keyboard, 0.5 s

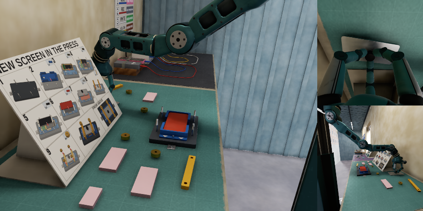R -210 378 1002, 0 100 0, 78 0 -63, 18, tips 0 -17 151, 14 8 151, -17 10 152. Base. Camera 408, 2 37 93, 100 -5 0

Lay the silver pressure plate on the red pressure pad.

> r7 x16 thumb 0 5 -3 index -4 -2 -2 middle 5 -3 -4
